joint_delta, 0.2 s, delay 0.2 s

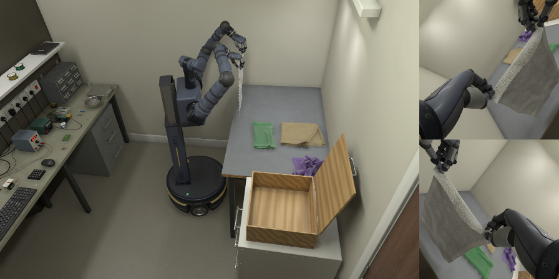R joints 141 6 -79 93 94 -98 78, 390 83 445, 20 -5 -98, 97 16 19, 0, tips 15 48 123, 20 62 125, 3 61 125, -13 56 122, -28 58 109. L joints 120 67 -64 96 108 -92 0, 451 312 441, 20 -5 -98, -76 62 -19, 0, tips 16 -52 119, 22 -55 126, 4 -54 126, -13 -47 122, -27 -49 110. Torso joints 590. Base. Camera 105 -1837 1517, 2 75 -67, 99 -8 -7

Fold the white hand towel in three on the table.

R473502481562474517555500t505533479i499480492m501489495l500500500 L438554497566498561486500t503478487i498522490m501513493r500500500l500500500 B500500500
